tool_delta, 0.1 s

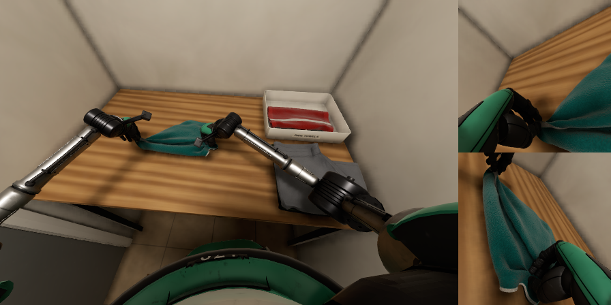R -79 511 418, -3 100 4, -62 -5 78, 2, tips 15 43 122, 19 61 125, 4 60 125, -13 56 122, -28 56 109. L -369 472 415, -4 100 6, 43 7 -90, 0, tips 15 -46 122, 21 -58 126, 5 -55 125, -13 -50 121, -28 -52 109. Base. Head -7 49. Camera 527, 1 81 59, 100 -1 0

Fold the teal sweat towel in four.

R499498504501500501498t506532482i500477490m501488495r500498499l500500500 L500499500500500500501t505468480i498525488m501511495r500500500l500500500 B500500500
